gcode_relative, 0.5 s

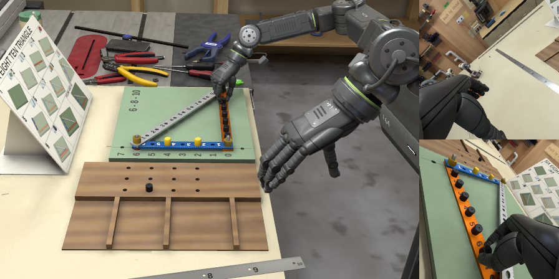R 391 -530 43, 0 0 -100, 89 45 0, 5, tips 13 27 104, 13 51 106, 6 38 53, -8 35 47, -18 34 43. L 471 318 394, 0 0 -100, -100 0 0, 81, tips 13 10 103, 18 -89 104, 3 -90 105, -11 -90 102, -24 -88 86. Base. Camera 710 879 829, -16 -82 -54, -98 17 3

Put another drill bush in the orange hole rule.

T1 G91 G1 X0.0 Y0.0 Z0.0 A0.0 B0.0 C0.0 S9.3
T1 M100 (thumb) -1.1 -14.9 3.5
T1 M100 (index) -1.9 14.3 4.0
T1 M100 (ring) 0.1 -0.1 -1.1
